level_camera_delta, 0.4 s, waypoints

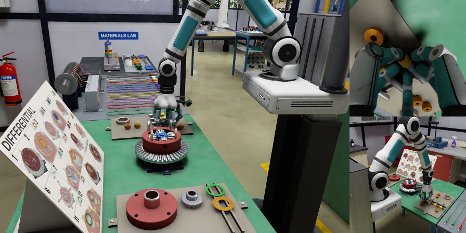R -24 485 1105, 0 100 0, -98 0 -21, 32, tips 0 -26 146, 22 -7 145, 13 18 145, -13 19 145, -22 -7 145. Base. Camera 513, 1 37 93, 100 -2 0

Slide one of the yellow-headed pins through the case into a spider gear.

R500505500500499500505t500500501i504498502m501503501r497504502l497499502 B500500500
